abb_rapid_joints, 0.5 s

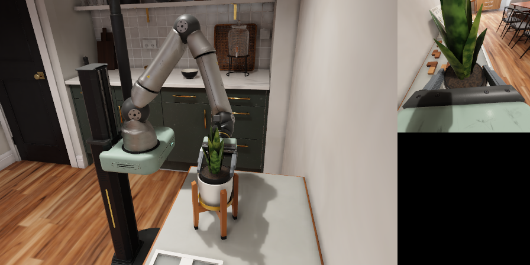R joints -19 32 -29 131 -81 52 -24, 414 -249 218, 0 -92 -39, -100 0 0, 93. Torso joints 540. Base. Camera 537 -948 677, -22 88 -42, 97 22 -4
MoveAbsJ [-19.1,31.5,-29.4,131.0,-81.4,52.3,-24.2], vmax, fine, tool0;
g_MoveTo 92.6;
Set_torso [540.4];
Set_base [0.0,0.0,0.0];

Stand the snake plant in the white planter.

MoveAbsJ [-20.2,30.6,-28.9,131.3,-80.0,53.5,-25.0], vmax, fine, tool0;
g_MoveTo 109.6;
